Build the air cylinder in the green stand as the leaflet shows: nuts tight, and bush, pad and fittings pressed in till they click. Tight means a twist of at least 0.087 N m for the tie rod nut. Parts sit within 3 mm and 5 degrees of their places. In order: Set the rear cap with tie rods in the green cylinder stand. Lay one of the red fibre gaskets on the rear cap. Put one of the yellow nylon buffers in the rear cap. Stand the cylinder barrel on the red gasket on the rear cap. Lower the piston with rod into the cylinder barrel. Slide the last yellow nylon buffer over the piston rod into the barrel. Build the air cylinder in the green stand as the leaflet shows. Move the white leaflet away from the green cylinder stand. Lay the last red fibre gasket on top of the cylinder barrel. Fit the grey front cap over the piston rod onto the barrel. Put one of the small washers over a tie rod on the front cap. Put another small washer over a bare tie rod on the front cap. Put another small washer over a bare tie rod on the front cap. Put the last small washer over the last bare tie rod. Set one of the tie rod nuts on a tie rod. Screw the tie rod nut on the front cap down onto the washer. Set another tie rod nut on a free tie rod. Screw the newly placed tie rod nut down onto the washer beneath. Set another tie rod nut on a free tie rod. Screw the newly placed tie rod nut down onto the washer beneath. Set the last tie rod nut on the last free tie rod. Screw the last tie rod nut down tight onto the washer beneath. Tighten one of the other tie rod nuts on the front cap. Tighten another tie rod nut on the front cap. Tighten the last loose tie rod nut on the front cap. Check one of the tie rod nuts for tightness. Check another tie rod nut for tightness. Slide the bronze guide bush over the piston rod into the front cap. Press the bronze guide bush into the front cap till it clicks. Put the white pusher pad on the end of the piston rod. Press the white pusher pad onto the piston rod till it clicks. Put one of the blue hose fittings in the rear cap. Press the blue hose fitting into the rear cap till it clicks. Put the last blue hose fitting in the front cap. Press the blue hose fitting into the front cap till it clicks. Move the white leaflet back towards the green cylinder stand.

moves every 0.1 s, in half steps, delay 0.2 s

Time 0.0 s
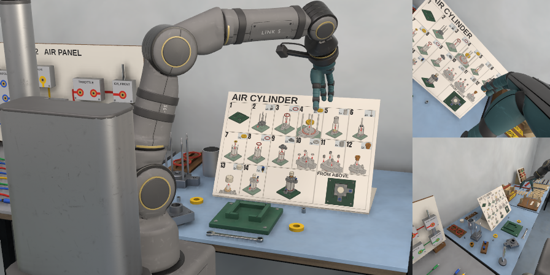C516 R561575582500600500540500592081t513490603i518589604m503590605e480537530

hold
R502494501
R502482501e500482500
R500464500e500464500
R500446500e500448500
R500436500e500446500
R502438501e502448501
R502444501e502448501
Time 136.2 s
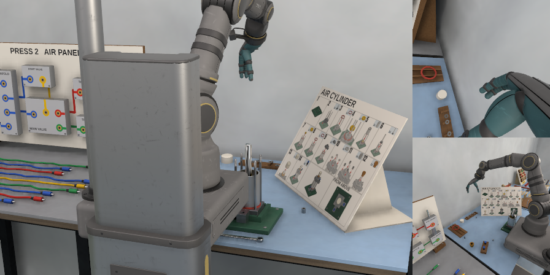C516 R522579690502600493475507597075t512496605i518583606m503583605e507519593

R369534587507428505500
R374544585505432504500
R384556578505436504500
R410580562503452503500
R441600540503468503500
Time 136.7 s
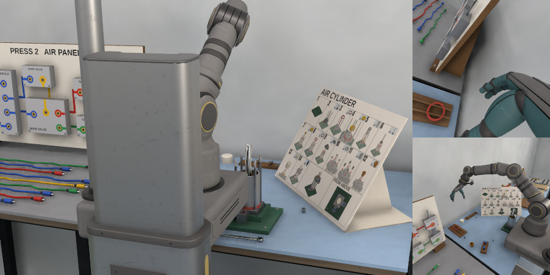C516 R494586710502600498429502571075t512496605i518583606m503583605e510534613

R472614519502484501500
R492618508502494501500
R499620502
R503620499
R503618499
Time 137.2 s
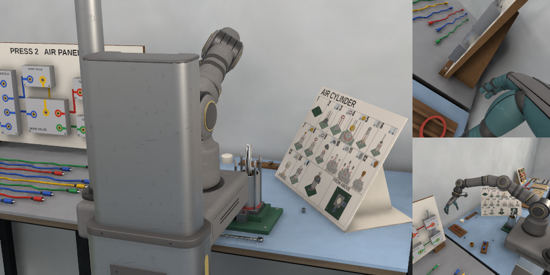C516 R483606717500600499417501555075t512496605i518583606m503583605e507551627

R503614499
R503598499
R501574498
R501542498
hold
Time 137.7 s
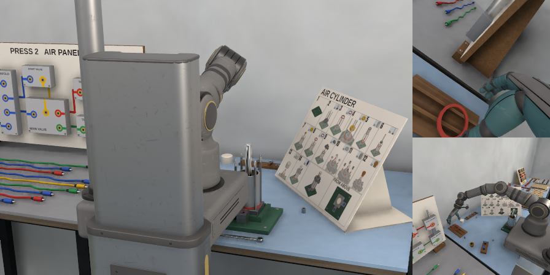C516 R483633717500600499417500556075t512496605i518583606m503583605e509562630

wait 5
R501498498
hold
hold
R503498499
hold
hold
R501516498
R501534498
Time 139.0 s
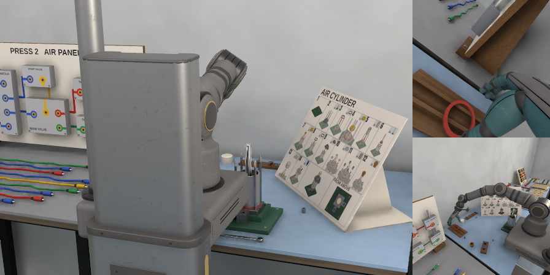C516 R483636716500600500417500556075t512496605i518583606m503583605e509564630

R501548498
R502544501
R500536500
R500526500
R500516500
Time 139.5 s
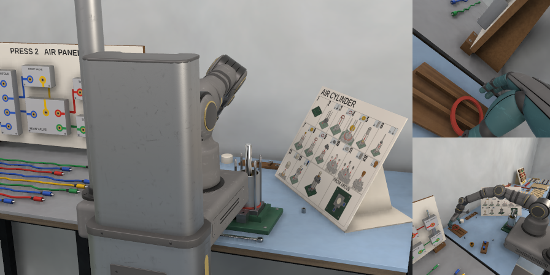C516 R484642716500600500417500556075t512496605i518583606m503583605e509568631

hold
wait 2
Rt500502500i500498500m501498500
Rt500505500i500496500m501495500
hold
Rt500504500i500496500m500495500
